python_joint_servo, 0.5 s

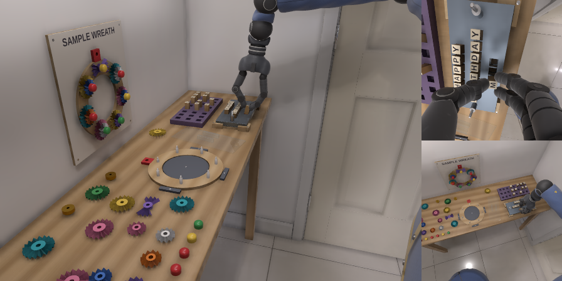R joints 121 61 -123 101 -74 17 -72, 747 -478 63, 5 14 -99, -93 -35 -10, 8, tips 0 -16 176, 15 14 178, -15 16 178. Torso joints 509. Base. Camera 218 540 478, 51 -74 -45, -83 -56 0
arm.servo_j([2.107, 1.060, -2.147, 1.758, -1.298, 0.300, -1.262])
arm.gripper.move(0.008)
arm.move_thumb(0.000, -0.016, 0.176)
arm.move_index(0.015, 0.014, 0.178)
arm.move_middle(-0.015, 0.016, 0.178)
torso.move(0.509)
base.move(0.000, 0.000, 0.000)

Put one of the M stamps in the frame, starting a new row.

arm.servo_j([2.116, 0.938, -2.201, 1.740, -1.375, 0.268, -1.211])
arm.gripper.move(0.005)
arm.move_thumb(0.000, -0.015, 0.176)
arm.move_index(0.015, 0.014, 0.177)
arm.move_middle(-0.015, 0.015, 0.177)
base.move(0.000, 0.000, -0.001)
